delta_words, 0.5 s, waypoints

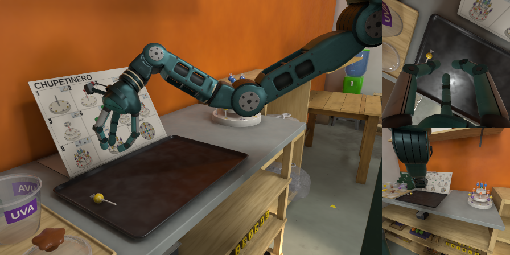R -204 288 710, -27 96 -7, 62 23 75, 28, tips 0 -23 153, 19 11 152, -19 11 153. Base. Camera 1237, 0 33 94, 100 1 0

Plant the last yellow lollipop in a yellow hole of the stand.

R left 18 up 16 near 65 tipnear 7 cw 2 tipright 7 close 1t500500500i500500500m500500500 B500500500
